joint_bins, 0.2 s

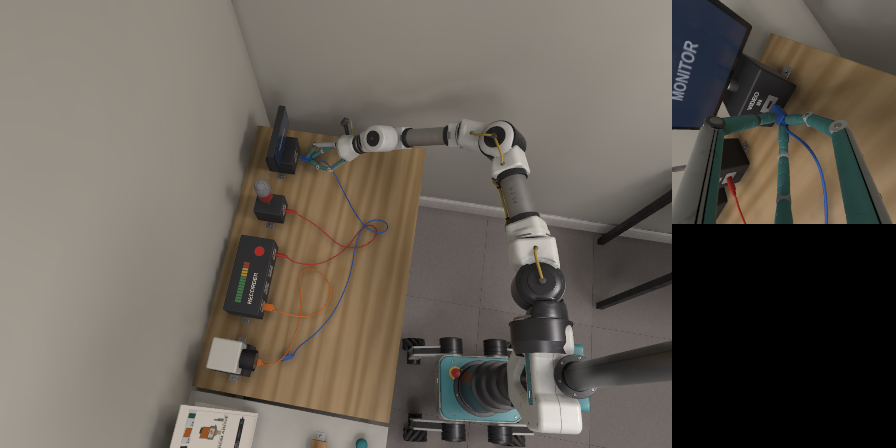R joints 86 86 -119 73 -21 10 -63, 624 -705 48, 76 -8 -65, -64 9 -76, 11, tips 0 -18 200, 7 4 200, -8 4 201. Torso joints 313. Camera 454 58 1619, 5 -32 -95, -100 -4 -4

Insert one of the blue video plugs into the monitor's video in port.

129 126 128 125 127 130 129 0 128 128 128 128 128 128 128 128 128 128
